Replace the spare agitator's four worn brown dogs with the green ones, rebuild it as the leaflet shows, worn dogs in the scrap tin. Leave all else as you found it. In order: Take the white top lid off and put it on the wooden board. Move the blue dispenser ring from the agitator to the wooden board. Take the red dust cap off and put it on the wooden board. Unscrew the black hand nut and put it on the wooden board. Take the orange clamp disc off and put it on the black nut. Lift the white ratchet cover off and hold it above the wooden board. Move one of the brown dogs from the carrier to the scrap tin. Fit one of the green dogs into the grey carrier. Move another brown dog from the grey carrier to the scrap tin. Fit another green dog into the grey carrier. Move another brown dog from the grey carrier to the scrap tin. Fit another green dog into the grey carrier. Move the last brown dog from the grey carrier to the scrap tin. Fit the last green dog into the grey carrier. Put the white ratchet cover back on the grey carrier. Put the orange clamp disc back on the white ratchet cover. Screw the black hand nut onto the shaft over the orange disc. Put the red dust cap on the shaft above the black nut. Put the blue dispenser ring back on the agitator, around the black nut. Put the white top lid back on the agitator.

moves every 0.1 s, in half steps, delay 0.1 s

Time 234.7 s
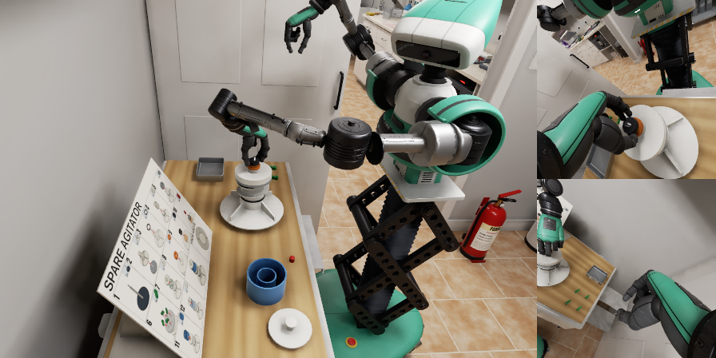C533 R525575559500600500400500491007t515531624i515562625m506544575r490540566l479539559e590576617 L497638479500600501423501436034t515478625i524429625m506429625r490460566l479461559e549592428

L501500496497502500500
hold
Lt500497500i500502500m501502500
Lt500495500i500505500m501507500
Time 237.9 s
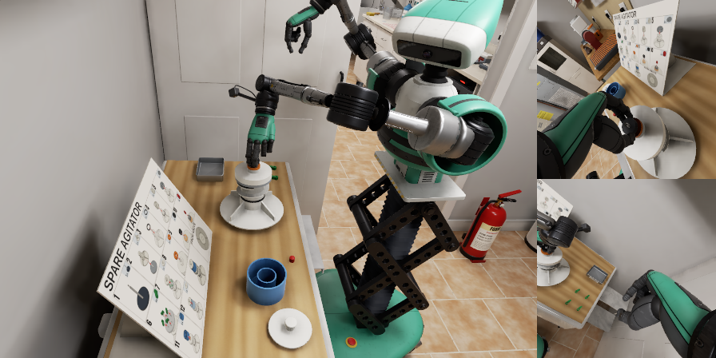C533 R525575558500600500400500491007t515531624i515562625m506544575r490540566l479539559e590575617 L497638477499600500493500600022t513473624i524435625m506436625r490457556l478458551e550578440

Re499500499 L500496503501396499500e507502589
L497494503501438501500
hold
Lt507476492
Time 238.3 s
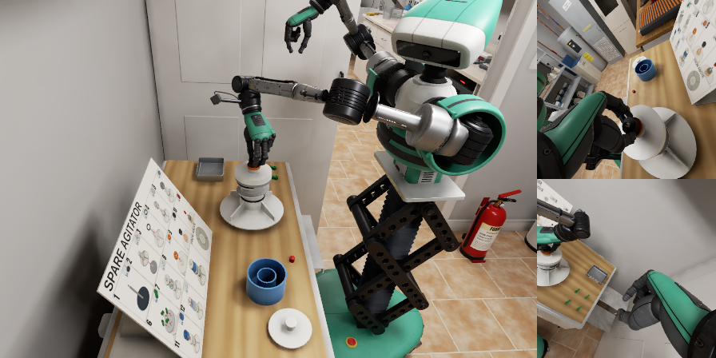C533 R525575559500600500400500491007t515531624i515562625m506544575r490540566l479539559e590575617 L497638477500600499448501585022t514472624i524434625m506436625r490457556l478458551e551578451

hold
Lt506479494i499511497m499512495
Lt502491498i499505499m500505498
L500496500t499500500i500499500m500499500
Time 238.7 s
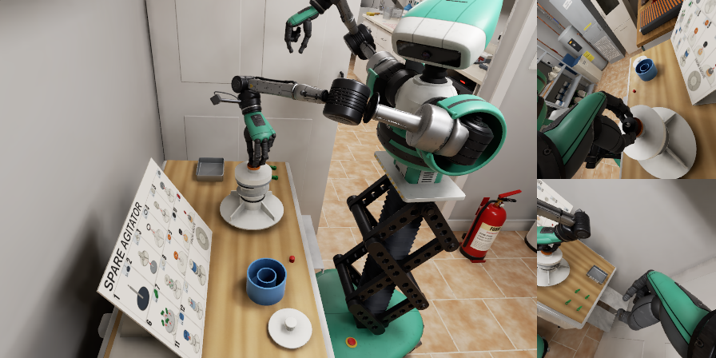C533 R525575559500600500400500491007t515531624i515562625m506544575r490540566l479539559e590575617 L497638477500600499448501585023t514473624i524434625m506436625r490457556l478458551e551578451

Lt500501500
L500496500501504499500t500501500i500498500m500498500
L500498500500538497500t501502500i500498500m500498500e499492475
L500500500500582497500t501504500i500496500m500496500e497488439
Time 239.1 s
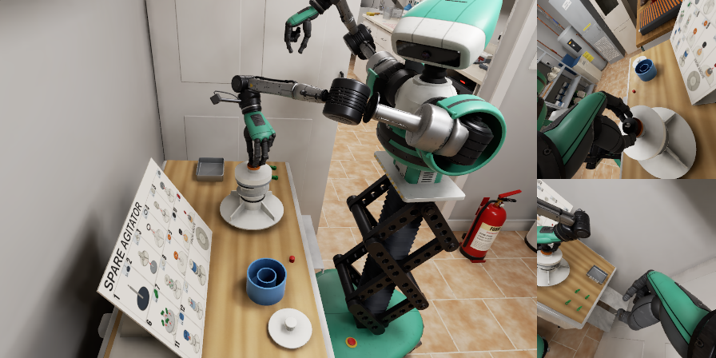C533 R525575559500600500400500491007t515531624i515562625m506544575r490540566l479539559e590575617 L497638477500600499455501590028t514475624i524432626m506433626r490457556l478458551e551578449

L499500501500610500500t501504500m500495500r500501502l500501501
L499498501501618501500t501502500i500498500m500496499r500502506l501502505
L501498501500620500500m500498499r500502504l500502504e517452417
L501498501499620499500r500502507l501501506
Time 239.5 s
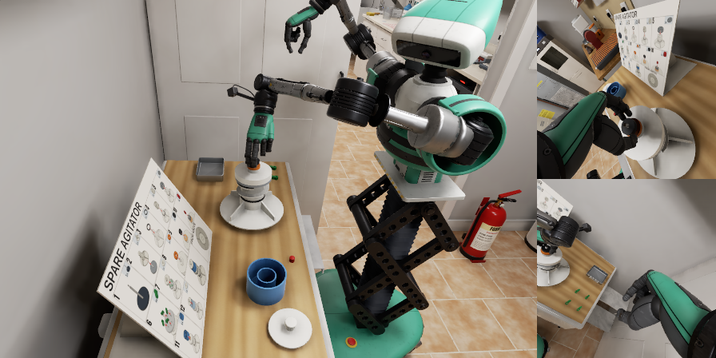C533 R525575558500600500400500491007t515531624i515562625m506544575r490540566l479539559e590575617 L497638477500600500533500594035t515478624i524429626m506428625r490459560l478460554e552571433

L501500501499618499500
L500498500500618500500m500501500r500501505l501500504
L500500500500620500500r500500502l500500502
L501500499500620500500e539508397
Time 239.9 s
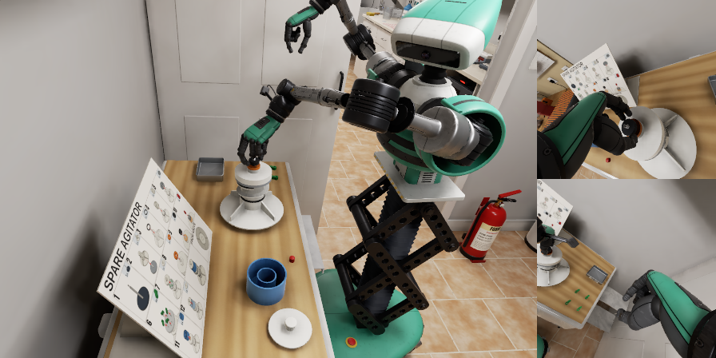C533 R525575559500600499400500491007t515531624i515562625m506544575r490540566l479539559e590576617 L497638478500600499592500539034t515478624i524429626m506429625r490460566l479461559e557568413

L501500499500616500500
L500500497501614499500
L500504497500606497500e528530441
L497502497501598499500
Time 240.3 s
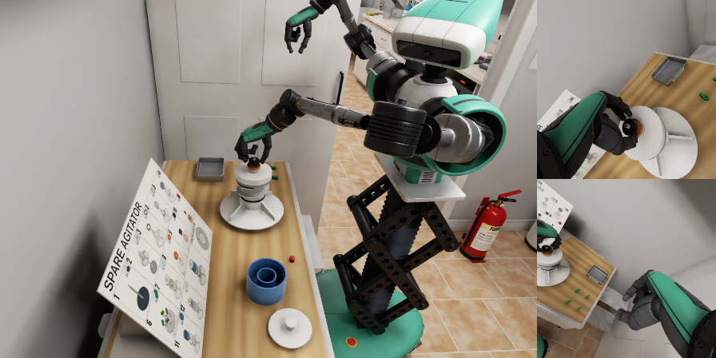C533 R525575558500600500400500491007t515531624i515562625m506544575r490540566l479539559e590575617 L498638478500600499593499462034t515478624i524429626m506429625r490460566l478461559e564572398

L499502499501590499500
L499502499501588499500
L499502499501588499500
L500502497501592496500
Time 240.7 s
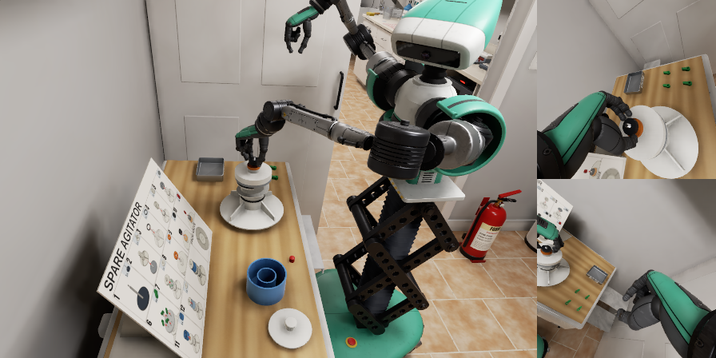C533 R525575558500600500400500491007t515531624i515562625m506544575r490540566l479539559e590575617 L497637478499600499553499415034t515478624i524429626m506429625r490460566l478461559e564581394

L501502499501600496500
L501502501500610497500
L500502503500618497500
L503502503500620497500e446516614
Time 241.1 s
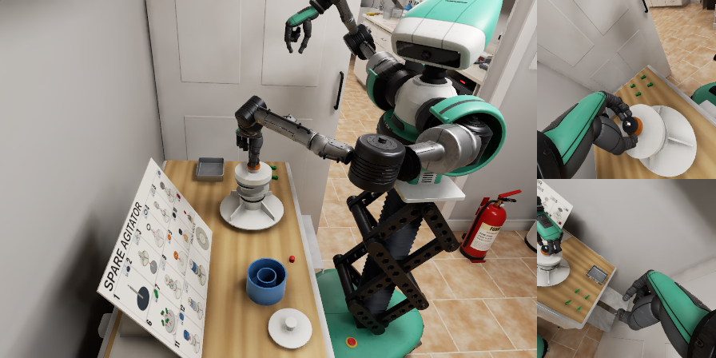C533 R525575558500600500400500491007t515531624i515562625m506544575r490540566l479539559e590575617 L497638477499600499482499402034t515478624i524429626m506429625r490460566l478461559e556591405

L503502503500620497500
L504498504500608497500
L506500503499566499500
hold
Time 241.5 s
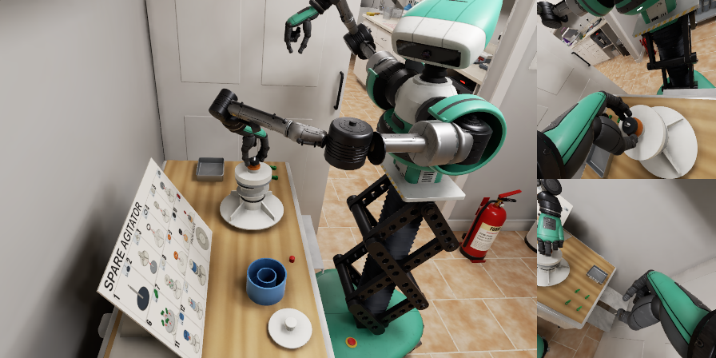C533 R525575559500600500400500491007t515531624i515562625m506544575r490540566l479539559e590575617 L497638478500600501424501435034t515478624i524429626m506429625r490460566l478461559e549592427

L501500496497504500500
L501498499
L500498500499500499500
hold
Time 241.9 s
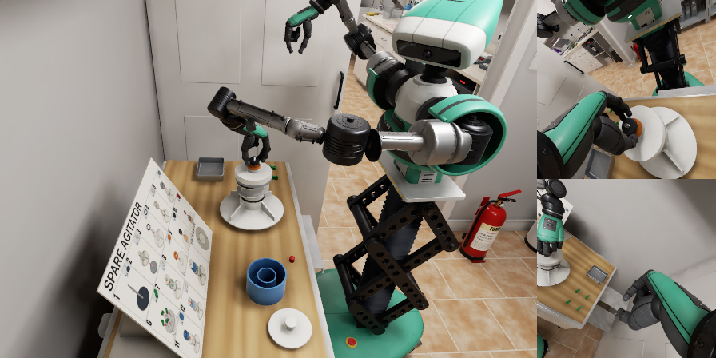C533 R525575558500600500400500491007t515531624i515562625m506544575r490540566l479539559e590575617 L497637478500600500423500437034t515478624i524429626m506429625r490460566l478461559e549592428

hold
hold
hold
L501500499t500496500i500505500m500503500
